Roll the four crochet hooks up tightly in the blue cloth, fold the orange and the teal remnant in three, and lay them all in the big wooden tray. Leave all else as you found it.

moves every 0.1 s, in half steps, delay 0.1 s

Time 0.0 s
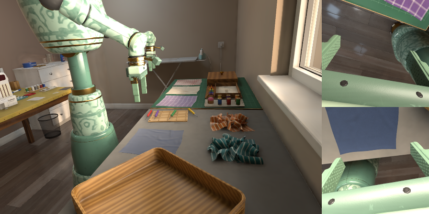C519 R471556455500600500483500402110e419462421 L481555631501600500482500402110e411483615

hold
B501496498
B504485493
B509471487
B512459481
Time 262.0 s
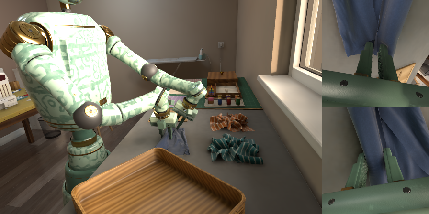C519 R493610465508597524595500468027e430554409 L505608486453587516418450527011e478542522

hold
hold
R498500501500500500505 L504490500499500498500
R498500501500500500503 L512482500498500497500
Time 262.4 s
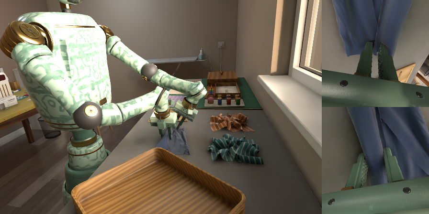C519 R493610465508597524595500468027e430554409 L505607486453587516418450527011e478542523

L514474503497500492500
R500500500498500501500 L512472504494500490505
R500500500494500502500 L506474510491498486500
R499500498489500502500 L501474516488496484500
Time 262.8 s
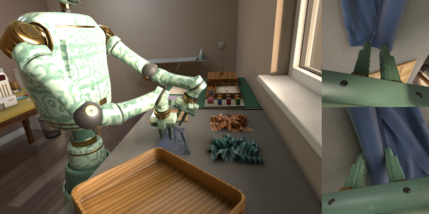C519 R493610465508597524595500468030e430554409 L508602486458590513415456529016e479543527

R499500498490502504500 L498478523488498484500
R499500498490502504500 L496480524488498484506
R500500500492500503500 L494482520489498483500
R499500498492500503500 L493486519489498483504e476522548
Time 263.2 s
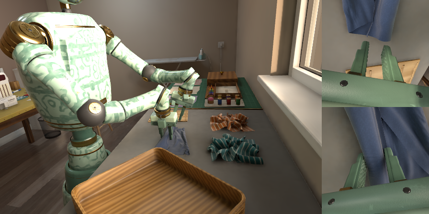C519 R493610465506598516595500468030e432553411 L508597491470595504409471531022e477547542

R499500498492500503500 L491488515488498484500
R500500500492500503500 L491488515488498484504
R498500501492500503500 L488488515489500483500
R498500501492500503500 L487490513489500483503
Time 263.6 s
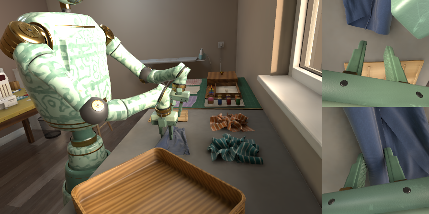C519 R493610464504599511595500468030e434552413 L506594494483598495406485531030e472551552

R500500500494500502500 L488492510490500485500
R500500500494500502500 L488496510493500488500
L490498506495500492500
R498500501498500501500 L493498504496500493500
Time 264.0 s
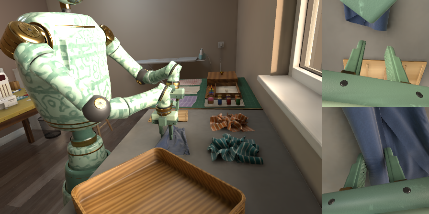C519 R493610465502600506595500468030e436551415 L503593496493599488405497532033e466554560

R500500500498500501500 L497498502
R500500500
hold
hold
R497500499500500500497
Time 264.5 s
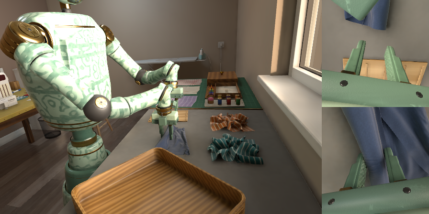C519 R493610465502600505595500468030e436551416 L503593497496599487405500532033e464555562

hold
R500500500500500500497
hold
R500500500500500500497
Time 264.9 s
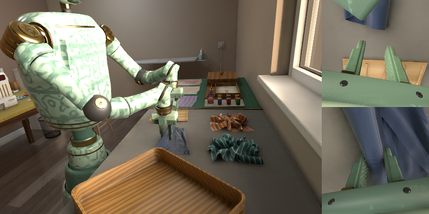C519 R493610464502600505595500468027e436551416 L503593497496599487405500532033e464555561

hold
hold
hold
hold
